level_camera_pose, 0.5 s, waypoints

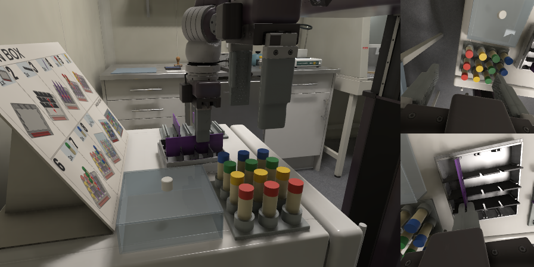R 4 202 539, -1 100 0, -26 0 97, 1. L 66 80 322, 0 100 1, -20 0 98, 94. Base. Camera 276, 0 34 94, 100 0 0
R501550385499600500474500597001 L517520330500600501480500598094 B500500500

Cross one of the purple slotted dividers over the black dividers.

R501553385499600500474500597000 L516520330
